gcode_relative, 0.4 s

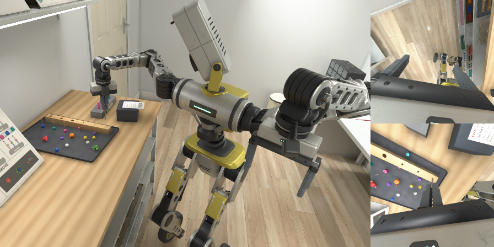R 168 -494 140, 0 0 -100, -90 43 0, 4. L 385 348 374, 0 0 -100, 0 -100 0, 110. Base. Camera 859 404 742, -72 -46 -52, -58 81 10

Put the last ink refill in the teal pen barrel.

T1 G91 G1 X-57.2 Y-62.9 Z16.3 A0.0 B0.1 C-0.2 S0.0
